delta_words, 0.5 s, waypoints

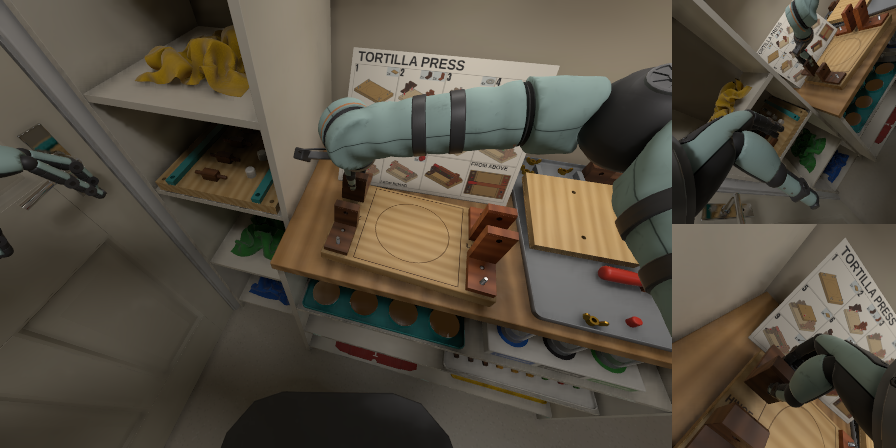R 38 387 408, 0 100 0, 32 0 95, 14, tips 12 26 104, 17 53 104, 3 53 105. L -321 236 190, 0 100 0, -51 0 -86, 81, tips 13 10 103, 18 -89 104, 3 -90 105. Base. Camera 498, 0 80 61, 100 0 0

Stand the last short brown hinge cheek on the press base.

R down 11 close 14t502523491i500485494m501492496 L right 0 B500500500
